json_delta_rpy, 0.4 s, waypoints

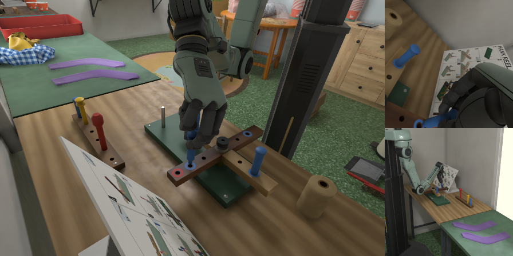R 126 522 161, 17 21 -96, -69 72 3, 9, tips 19 42 149, 31 69 150, 8 71 150, -13 52 68. Base. Camera 23 869 448, 23 -77 -59, -94 -32 5

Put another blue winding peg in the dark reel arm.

{"arm": {"position": {"x": 1.8, "y": -1.6, "z": -2.2}, "rotation": {"roll": -0.3, "pitch": 0.5, "yaw": 0.0}, "grip": 0.00, "thumb": {"thumb_x": -0.2, "thumb_y": 9.1, "thumb_z": -2.5}, "index": {"index_x": -0.9, "index_y": -4.3, "index_z": -1.3}, "middle": {"middle_x": 0.3, "middle_y": -4.4, "middle_z": -1.8}, "ring": {"ring_x": 0.0, "ring_y": -0.6, "ring_z": -0.1}}, "base": {"forward": 0.1, "left": 0.0, "turn_left": 0.0}}
